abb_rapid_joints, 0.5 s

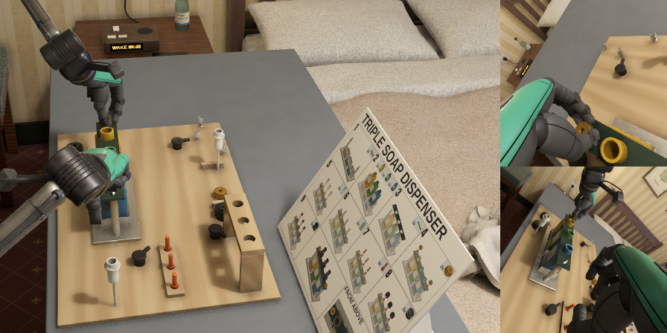R joints 66 72 -29 106 124 -78 -49, 477 -239 203, 13 26 -96, 17 94 28, 21, tips 16 21 106, 17 72 107, 6 43 75, -10 40 66, -22 39 59. L joints 146 29 -125 112 91 -89 126, 508 140 130, 0 -1 -100, -59 -80 1, 10, tips 21 -34 124, 23 -56 124, 6 -62 124, -9 -40 58, -21 -41 53. Torso joints 168. Base. Camera 483 -1173 902, 20 80 -56, 98 -22 4
T_ROB_R: MoveAbsJ [65.6,72.2,-28.9,105.5,123.8,-78.2,-48.9], vmax, fine, tool0;
T_ROB_R: g_MoveTo 21.4;
T_ROB_R: Set_thumb [16.4,21.2,106.1];
T_ROB_R: Set_index [16.8,72.1,107.2];
T_ROB_R: Set_middle [6.4,43.1,74.7];
T_ROB_R: Set_ring [-10.2,40.3,66.2];
T_ROB_R: Set_little [-21.8,38.7,59.3];
T_ROB_L: MoveAbsJ [146.1,29.0,-124.5,112.3,90.8,-88.8,125.6], vmax, fine, tool0;
T_ROB_L: g_MoveTo 10.1;
T_ROB_L: Set_thumb [20.6,-33.7,123.6];
T_ROB_L: Set_index [23.0,-55.5,124.2];
T_ROB_L: Set_middle [6.2,-62.1,124.4];
T_ROB_L: Set_ring [-9.5,-40.3,58.2];
T_ROB_L: Set_little [-21.4,-40.5,53.1];
Set_torso [167.8];
Set_base [0.0,0.0,0.0];

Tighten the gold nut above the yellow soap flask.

T_ROB_R: MoveAbsJ [65.9,72.0,-28.9,105.7,123.6,-78.3,-48.5], vmax, fine, tool0;
T_ROB_R: g_MoveTo 21.6;
T_ROB_R: Set_thumb [16.3,21.5,106.3];
T_ROB_R: Set_index [16.8,72.3,107.3];
T_ROB_R: Set_middle [6.5,43.1,74.8];
T_ROB_R: Set_ring [-9.8,40.2,66.1];
T_ROB_R: Set_little [-21.5,38.7,59.2];
T_ROB_L: MoveAbsJ [144.6,55.3,-122.1,125.6,76.2,-61.5,68.0], vmax, fine, tool0;
T_ROB_L: g_MoveTo 0.5;
T_ROB_L: Set_thumb [11.1,-45.8,119.7];
T_ROB_L: Set_index [22.5,-53.1,123.4];
T_ROB_L: Set_middle [6.0,-56.2,122.2];
T_ROB_L: Set_ring [-10.1,-43.3,55.6];
T_ROB_L: Set_little [-21.2,-41.0,51.7];
Set_base [-0.2,0.0,0.0];
